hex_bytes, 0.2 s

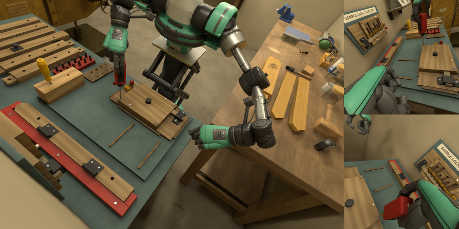R -102 458 576, 2 100 0, -4 0 -100, 34, tips 2 22 123, 24 68 124, 8 74 125, -10 43 56, -22 41 51. L 217 526 342, -4 93 36, 100 3 3, 12, tips 18 -28 107, 18 -66 108, 7 -44 74, -10 -40 66, -21 -39 59. Base. Camera 1515, 16 77 62, 98 -21 0

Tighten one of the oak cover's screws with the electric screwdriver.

800800800800800800CC98368157F07F480780C8077ED7FE800800800800800800800800800800800800DFD800800800800800800800800800800800800800800800800800800
